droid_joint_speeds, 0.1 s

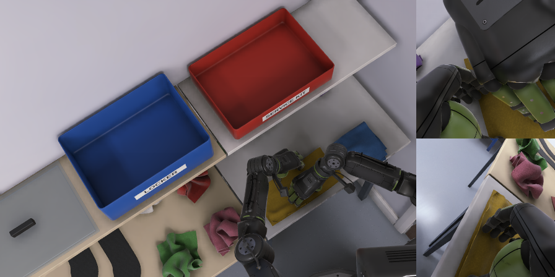R joints 27 28 -38 91 68 -75 -58, 424 -99 20, 0 0 -100, 2 100 0, 64, tips 15 7 124, 21 86 125, 4 86 125, -13 87 122, -26 84 111. L joints 61 -4 -78 37 95 -54 -64, 524 -101 20, -1 0 -100, 1 100 0, 64, tips 15 -7 124, 21 -86 125, 4 -86 125, -13 -87 122, -28 -88 109. Torso joints 471. Base. Camera 50 321 1932, 36 -13 -92, -55 -83 -10

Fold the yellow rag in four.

[-0.01, -0.02, -0.01, -0.04, -0.01, 0.02, -0.02, 0.33, 0.000, 0.000, 0.000, 0.000, 0.000, 0.000, 0.000, 0.000, 0.000, 0.000, 0.000, 0.000, 0.000, 0.000, 0.000, -0.02, -0.01, 0.00, -0.02, 0.00, 0.01, -0.03, 0.33, 0.000, 0.000, 0.000, 0.000, 0.000, 0.000, 0.000, 0.000, 0.000, 0.000, 0.000, 0.000, 0.000, 0.000, 0.000, 0.000, 0.000, 0.000, 0.00]
